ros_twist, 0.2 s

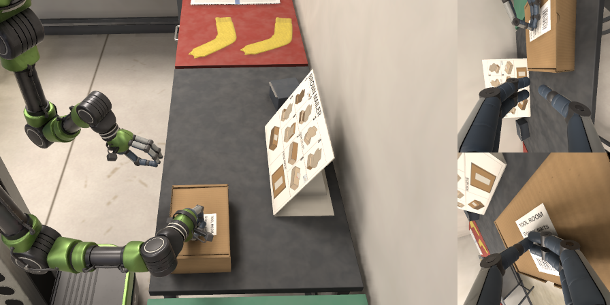R 570 -133 94, 30 60 -75, -32 -67 -67, 0, tips 0 -9 144, 12 0 143, -12 0 143. L 438 44 176, 83 -24 -50, -48 14 -87, 13, tips 0 16 146, 12 -14 147, -12 -14 146. Base. Camera 633 -901 1151, 2 70 -71, 100 -4 -1

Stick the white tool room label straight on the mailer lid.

right_twist: {linear: {x: -0.077, y: 0.003, z: 0.010}, angular: {x: 0.00, y: 0.00, z: 0.00}}
right_gripper: {position: 0.001}
right_thumb: {thumb_x: 0.000, thumb_y: 0.000, thumb_z: 0.000}
right_index: {index_x: 0.000, index_y: 0.000, index_z: 0.000}
right_middle: {middle_x: 0.000, middle_y: 0.000, middle_z: 0.000}
left_twist: {linear: {x: -0.001, y: -0.001, z: 0.002}, angular: {x: 0.00, y: 0.00, z: 0.00}}
left_gripper: {position: 0.013}
left_thumb: {thumb_x: 0.000, thumb_y: 0.000, thumb_z: 0.000}
left_index: {index_x: 0.000, index_y: 0.000, index_z: 0.000}
left_middle: {middle_x: 0.000, middle_y: 0.000, middle_z: 0.000}
cmd_vel: {linear: {x: 0.000, y: 0.000}, angular: {z: 0.00}}
